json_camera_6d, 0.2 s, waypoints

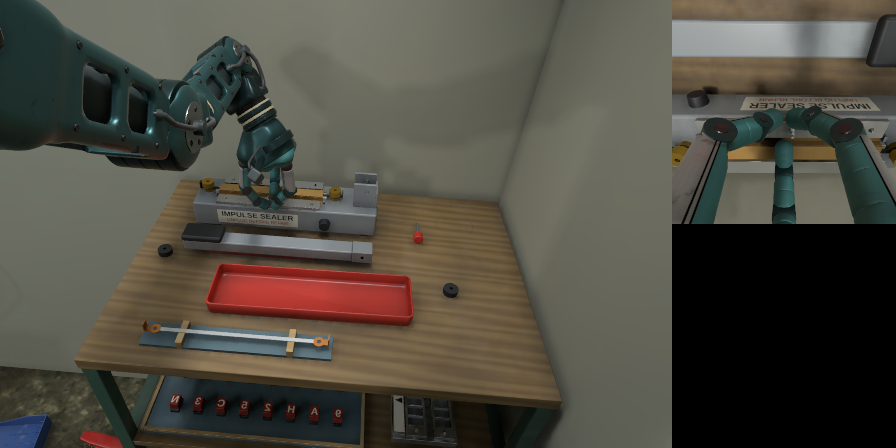R -116 -43 836, -3 73 68, -83 -40 39, 17, tips 0 -10 153, 9 5 153, -25 15 153. Base. Camera 574, 4 -78 -63
{"arm": {"position": [-0.116, -0.043, 0.836], "rotation": [-0.559, 0.554, -0.617, -0.829, -0.400, 0.391], "gripper": 0.017, "thumb": [0.000, -0.010, 0.153], "index": [0.009, 0.005, 0.153], "middle": [-0.025, 0.015, 0.153]}, "base": [0.000, 0.000, 0.000]}

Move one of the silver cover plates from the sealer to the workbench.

{"arm": {"position": [-0.116, -0.041, 0.839], "rotation": [-0.559, 0.552, -0.618, -0.828, -0.402, 0.391], "gripper": 0.019, "thumb": [0.000, -0.010, 0.153], "index": [0.009, 0.005, 0.153], "middle": [-0.029, 0.017, 0.154]}, "base": [0.000, 0.000, 0.000]}
